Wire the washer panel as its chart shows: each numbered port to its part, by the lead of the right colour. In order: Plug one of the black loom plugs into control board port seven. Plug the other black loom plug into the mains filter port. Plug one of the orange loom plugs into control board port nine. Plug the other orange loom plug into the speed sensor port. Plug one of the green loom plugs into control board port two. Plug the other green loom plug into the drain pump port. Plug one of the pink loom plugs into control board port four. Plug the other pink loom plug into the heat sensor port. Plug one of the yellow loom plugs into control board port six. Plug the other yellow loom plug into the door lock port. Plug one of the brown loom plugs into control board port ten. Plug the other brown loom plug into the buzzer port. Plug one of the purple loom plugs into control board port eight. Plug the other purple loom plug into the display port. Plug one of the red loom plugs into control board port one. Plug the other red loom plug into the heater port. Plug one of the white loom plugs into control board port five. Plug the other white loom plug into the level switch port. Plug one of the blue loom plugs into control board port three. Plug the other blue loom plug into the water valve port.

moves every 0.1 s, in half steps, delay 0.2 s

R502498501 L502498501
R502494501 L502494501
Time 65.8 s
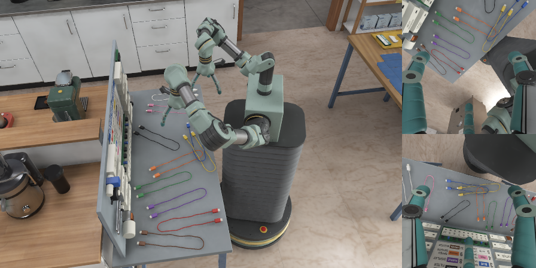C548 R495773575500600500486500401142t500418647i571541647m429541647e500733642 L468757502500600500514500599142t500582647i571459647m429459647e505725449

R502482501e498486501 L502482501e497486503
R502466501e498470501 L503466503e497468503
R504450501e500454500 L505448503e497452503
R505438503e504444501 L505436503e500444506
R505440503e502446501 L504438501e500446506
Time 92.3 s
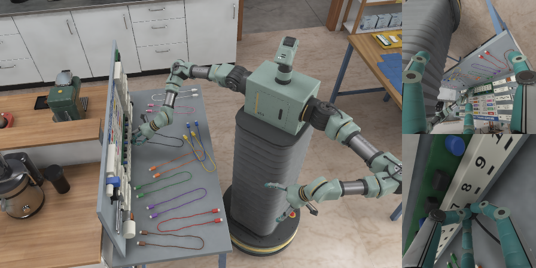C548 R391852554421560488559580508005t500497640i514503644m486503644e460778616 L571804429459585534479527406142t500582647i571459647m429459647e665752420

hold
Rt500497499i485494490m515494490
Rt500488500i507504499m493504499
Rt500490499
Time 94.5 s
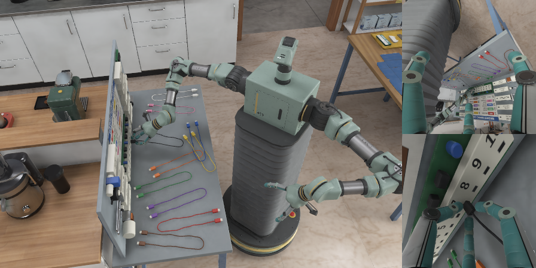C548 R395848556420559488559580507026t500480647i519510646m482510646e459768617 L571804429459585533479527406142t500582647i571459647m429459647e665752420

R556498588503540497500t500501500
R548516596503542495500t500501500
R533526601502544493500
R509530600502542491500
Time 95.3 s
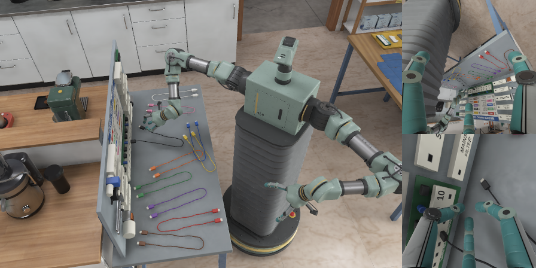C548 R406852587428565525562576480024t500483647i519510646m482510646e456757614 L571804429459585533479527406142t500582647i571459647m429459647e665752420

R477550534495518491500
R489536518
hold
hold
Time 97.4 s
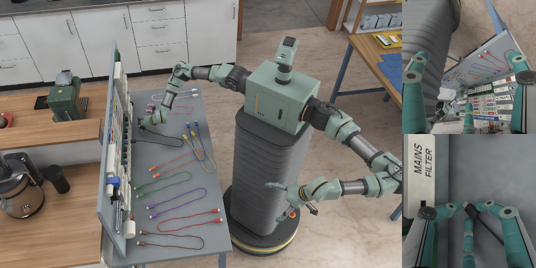C548 R394871598439570536561571464031t500476647i521510646m479510646e463782617 L571804429459585533479527406142t500582647i571459647m429459647e665752420

Rt500505500i497501501m503501501
R503502503t500512500i490496501m510497501
R503504503t500512500m510496501
R504504505t500502500i497500500m503500500
R503504503t500505496i491497494m509497494
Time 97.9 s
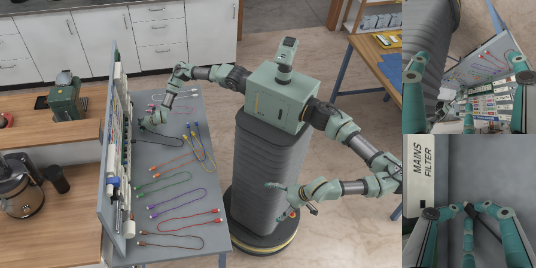C548 R394871598439570536561571464016t500485647i515507647m485507647e463782617 L571804429459585533479527406142t500582647i571459647m429459647e665752420

R501504504t500512492i481492487m519492487
Rt500520487i472487480m527487480
Rt500519488i469486477m531487477
Ri468487476m531487477
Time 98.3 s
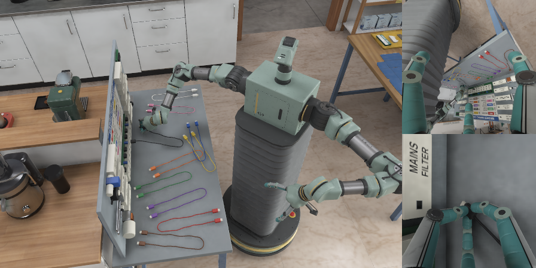C548 R394872598439570536561571464008t500493642i514503644m486503644e463783617 L571804429459585533479527406142t500582647i571459647m429459647e665752420

Rt500514491
Rm532488477
Rt500513492
R504496501499500498500m532488476
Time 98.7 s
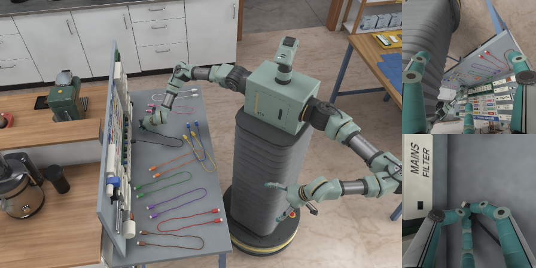C548 R394872598439570536560571464006t500495641i514502644m486503644e463783617 L571804429459585533479527406142t500582647i571459647m429459647e665752420

R506474507496498493500
R510450512493494485500i468489476m532489476
R514430519493482483500
R525432520495472483500
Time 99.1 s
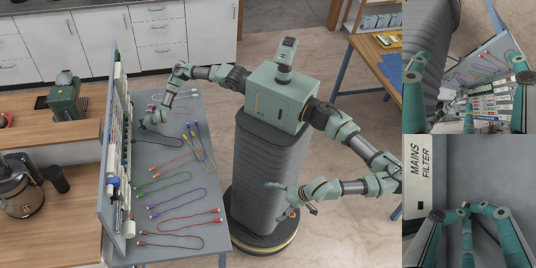C548 R395869599441573534564568464006t500496641i514503644m486503644e461776618 L571804429459585533479527406142t500582647i571459647m429459647e665752420

R530440522498462488500
R532448524500460494500t500511492i467489475m533489475
R523458522502460501500
R514468519503462510500
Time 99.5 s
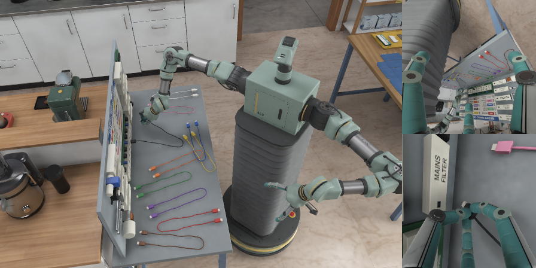C548 R399858602441578521575563477006t500496641i514503644m486503644e453748610 L571804429459585533479527406142t500582647i571459647m429459647e665752420

R499480511501464518500
R489488503499464523500t500510494i466490475m533490475
R479494498497464526500m534490475
R471500494497464524500
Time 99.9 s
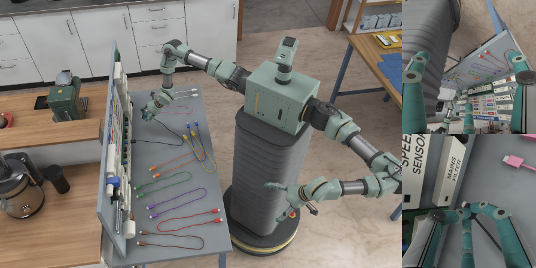C548 R399854604431572507572569495005t500496640i513503644m486503644e454743611 L571804429459585533479527406142t500582647i571459647m429459647e665752420

R467506493498470520500i466490474m534490474
R467512493498476513500
R478508496
R491502498499494504500t500509495
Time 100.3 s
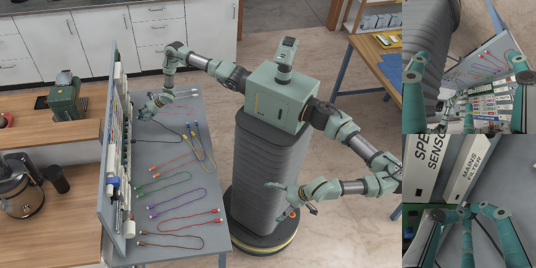C548 R393855603423563492563577507005t500496641i513503644m486503644e456750614 L571804429459585533479527406142t500582647i571459647m429459647e665752420

Rm535490474
R502496501i465490473m535490473
hold
Rt500508495
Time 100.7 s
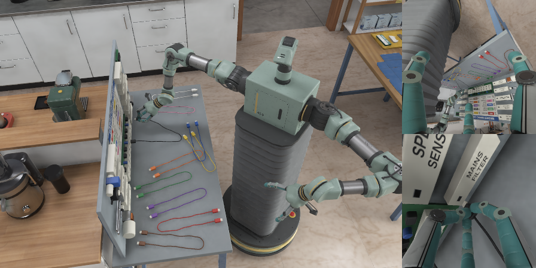C548 R391856602422562489561579508005t500496641i513503644m486503644e456752615 L571804429459585533479527406142t500582647i571459647m429459647e665752420

R494494500498498501500
R485494498498496499500
R480494498
R483494499498498501500t500507496
R487496498
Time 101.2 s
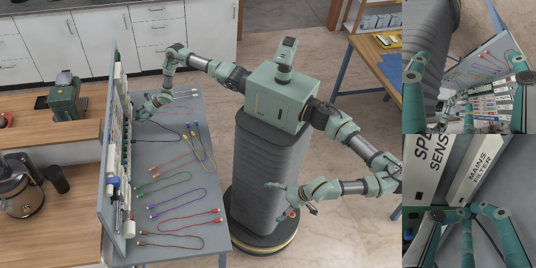C548 R389855602423562488562578509005t500496641i513503644m486503644e456752615 L571804429459585533479527406142t500582647i571459647m429459647e665752420

R487496498
R487496498m536490472
R487496500m535491473
R489496499t500506497i465491474m535491474
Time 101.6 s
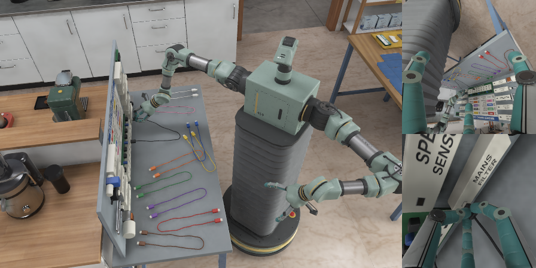C548 R386855602422562487561579508005t500496641i513503644m486503644e456753615 L571804429459585533479527406142t500582647i571459647m429459647e665752420

hold
Rt500505497
hold
hold
